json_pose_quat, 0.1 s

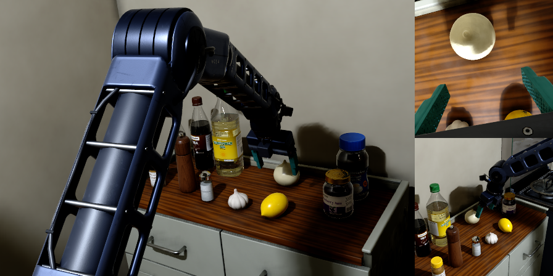R 665 672 89, 23 28 -93, 72 -69 -3, 92. Camera 320 -448 643, 14 92 -36, 98 -19 -11
{"arm": {"position": [0.665, 0.672, 0.089], "rotation": [0.086, -0.906, -0.382, -0.162], "gripper": 0.092}}

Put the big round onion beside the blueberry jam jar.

{"arm": {"position": [0.673, 0.693, 0.092], "rotation": [0.066, -0.909, -0.378, -0.162]}}
